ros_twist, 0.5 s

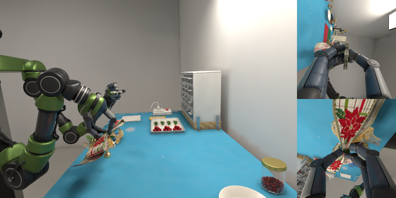R 628 -240 158, 18 29 -94, -96 -16 -24, 5, tips 0 -16 144, 12 11 147, -12 0 145. L 610 101 262, 45 -89 2, 3 4 100, 1, tips 0 9 144, 12 -8 146, -12 -8 145. Camera 808 -790 364, -3 99 -17, 100 2 -6

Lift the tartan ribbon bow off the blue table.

right_twist: {linear: {x: 0.011, y: 0.023, z: 0.039}, angular: {x: -0.26, y: -0.36, z: 0.53}}
right_gripper: {position: 0.000}
right_thumb: {thumb_x: 0.000, thumb_y: 0.000, thumb_z: 0.000}
right_index: {index_x: 0.000, index_y: 0.000, index_z: 0.000}
right_middle: {middle_x: 0.000, middle_y: 0.000, middle_z: 0.000}
left_twist: {linear: {x: 0.000, y: 0.000, z: 0.000}, angular: {x: 0.00, y: 0.00, z: 0.00}}
left_gripper: {position: 0.001}
left_thumb: {thumb_x: 0.000, thumb_y: 0.000, thumb_z: 0.000}
left_index: {index_x: 0.000, index_y: 0.000, index_z: 0.000}
left_middle: {middle_x: 0.000, middle_y: 0.000, middle_z: 0.000}
